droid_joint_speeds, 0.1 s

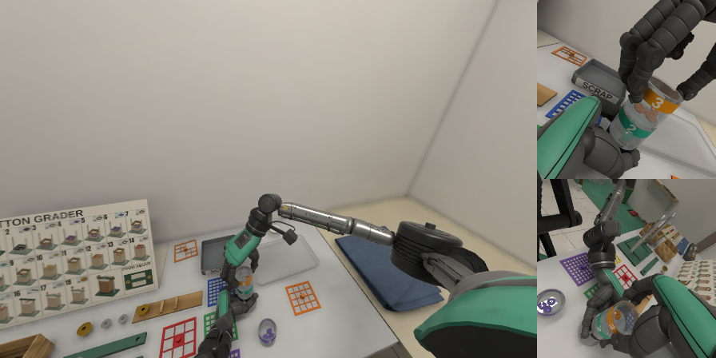R joints 54 46 -62 99 -84 74 120, 412 -97 138, -1 -1 -100, -23 97 -1, 40, tips 15 18 124, 25 73 125, 6 72 125, -10 40 58, -21 40 53. L joints 16 22 -66 96 -46 -32 151, 416 -115 45, 30 -86 -40, -94 -33 0, 26, tips 15 -24 123, 23 -62 124, 7 -68 124, -11 -43 55, -22 -42 51. Torso joints 333. Base. Camera 104 -36 616, 80 -35 -48, -39 -92 2

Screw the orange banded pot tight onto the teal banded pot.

[-0.23, 0.45, -0.04, 0.75, -1.09, -0.88, 2.24, 0.74, 0.000, 0.000, 0.000, 0.000, 0.000, 0.000, 0.000, 0.000, 0.000, 0.000, 0.008, -0.010, -0.005, 0.010, -0.008, 0.00, 0.00, 0.00, 0.00, 0.00, 0.00, 0.00, 0.89, 0.000, 0.000, 0.000, 0.000, 0.000, 0.000, 0.000, 0.000, 0.000, 0.000, 0.000, 0.000, 0.000, 0.000, 0.000, 0.000, 0.000, 0.000, 0.00]
